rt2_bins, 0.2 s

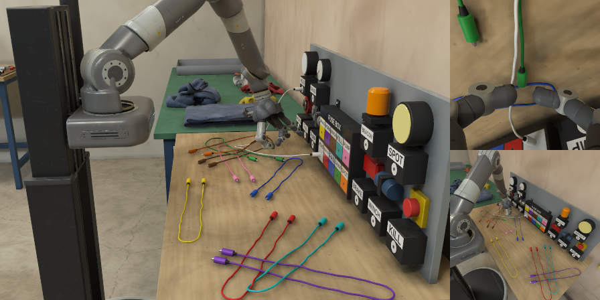R 574 308 51, 25 -19 -95, 71 71 4, 16, tips 0 -21 158, 30 124 157, 0 19 160, -30 125 157. Base. Camera 294 -1254 573, 6 95 -32, 100 -7 -1

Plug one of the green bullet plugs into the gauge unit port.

0 129 127 108 126 125 129 226 128 128 128 128 128 128 128 128 128 128 128 128 128 128 128
